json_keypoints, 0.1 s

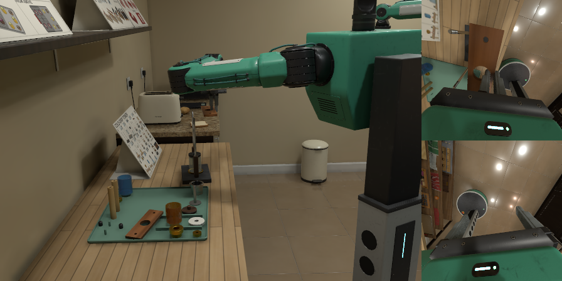R 374 -446 1349, 0 0 -100, 0 -100 0, 110. L 642 261 1164, 0 0 -100, -36 -93 0, 9. Camera -974 1066 1555, 86 -42 -29, -44 -90 -3
{"right": {"points": [374.6, -446.0, 1468.6, 374.4, -380.8, 1348.7, 374.3, -510.8, 1348.5]}, "left": {"points": [642.6, 260.1, 1283.7, 637.0, 246.9, 1163.7, 647.4, 274.1, 1163.8]}}

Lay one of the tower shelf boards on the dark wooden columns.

{"right": {"points": [374.6, -445.7, 1468.7, 374.5, -380.5, 1348.8, 374.3, -510.5, 1348.6]}, "left": {"points": [649.4, 276.8, 1285.0, 645.5, 267.9, 1164.9, 652.6, 286.6, 1165.0]}}
